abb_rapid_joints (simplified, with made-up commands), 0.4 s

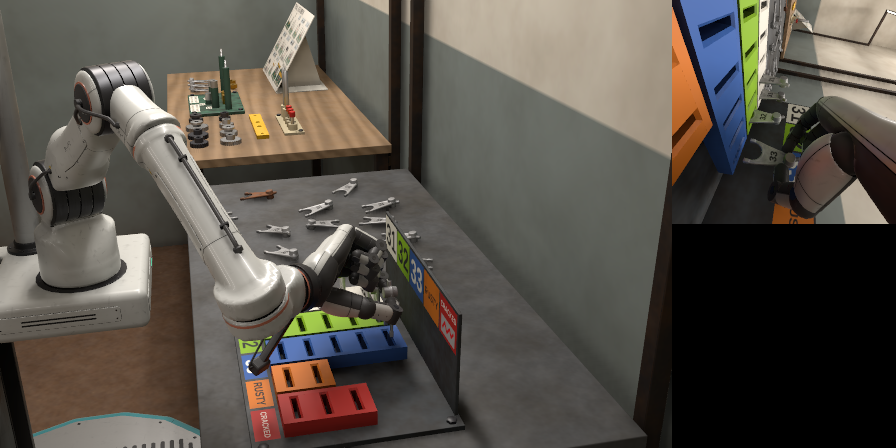R joints 63 46 78 -70 -116 26, 579 -428 102, 91 5 -41, 2 98 18, 7, tips 25 46 154, 26 84 157, 9 64 89, -14 61 79, -31 60 72. Torso joints 391. Base. Camera 290 -1461 665, 17 91 -38, 98 -20 -2
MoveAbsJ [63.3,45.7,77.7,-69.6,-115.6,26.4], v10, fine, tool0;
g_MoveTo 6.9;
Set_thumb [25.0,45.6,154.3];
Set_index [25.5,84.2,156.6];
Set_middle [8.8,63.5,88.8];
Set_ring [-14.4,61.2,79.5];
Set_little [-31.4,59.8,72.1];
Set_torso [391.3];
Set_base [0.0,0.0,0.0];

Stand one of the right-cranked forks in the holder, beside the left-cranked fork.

MoveAbsJ [63.4,45.9,77.6,-69.7,-115.7,26.4], v10, fine, tool0;
g_MoveTo 0.0;
Set_thumb [26.3,57.6,149.4];
Set_index [27.5,73.0,151.5];
Set_middle [8.8,63.6,88.7];
Set_ring [-15.1,61.1,78.7];
Set_little [-30.8,59.7,72.0];
Set_base [-0.1,-0.1,0.0];
